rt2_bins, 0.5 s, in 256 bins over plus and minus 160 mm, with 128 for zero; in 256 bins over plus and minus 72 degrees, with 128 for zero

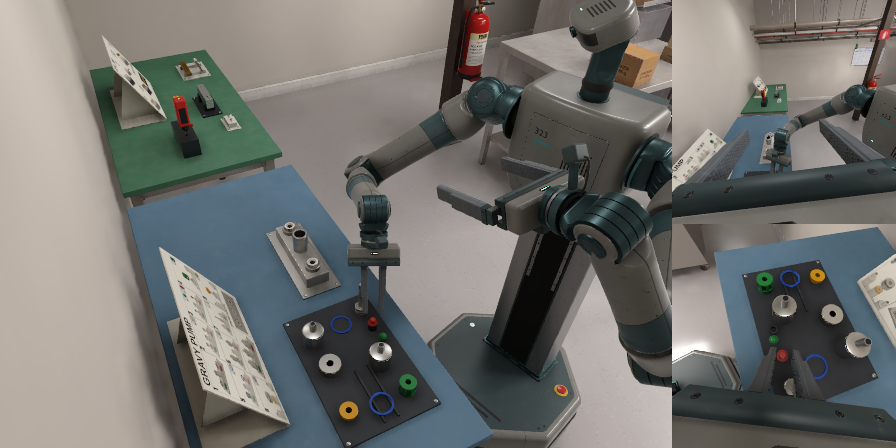R 572 -161 76, 31 36 -88, 76 -65 1, 29. L 547 37 577, -24 -92 -31, -97 22 9, 128. Base. Camera 1185 405 1076, -50 -57 -65, -75 66 -1

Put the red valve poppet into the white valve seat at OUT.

0 134 135 108 128 128 128 198 128 128 128 128 128 128 0 128 128 128
